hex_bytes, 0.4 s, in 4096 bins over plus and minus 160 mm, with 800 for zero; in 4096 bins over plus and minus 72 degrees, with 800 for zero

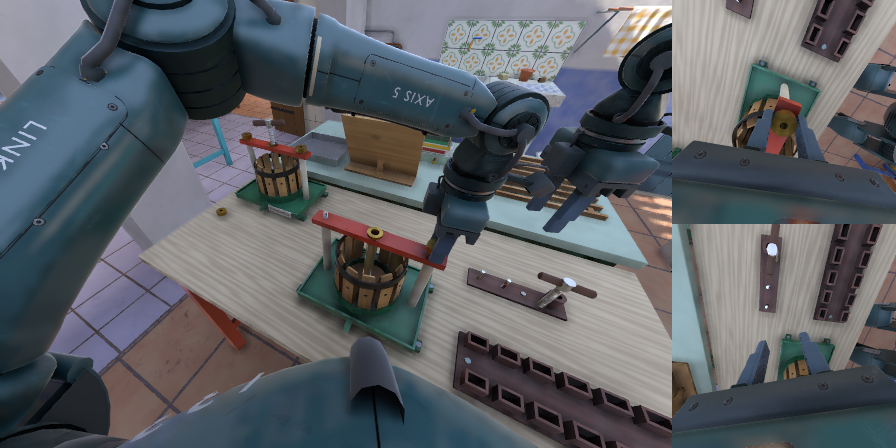R 344 239 281, 1 100 0, -12 0 -99, 44. L 173 289 251, -1 100 0, -33 0 -94, 32. Base. Head 7 43. Camera 509, 0 68 73, 100 0 0

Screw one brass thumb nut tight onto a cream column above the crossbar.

8008008008008008009A27D580180D800800800FFF800800800800800
